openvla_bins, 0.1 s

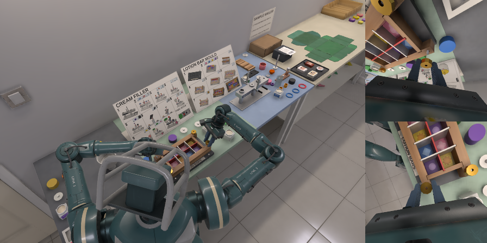R 135 111 1197, -29 77 57, -48 -63 61, 28. L -139 157 1157, 9 25 96, -99 -6 11, 28. Base. Camera 1056, -5 -68 -73

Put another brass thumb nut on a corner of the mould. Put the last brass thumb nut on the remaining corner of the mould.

128 128 128 128 128 128 45 128 130 130 128 128 128 45 128 128 128
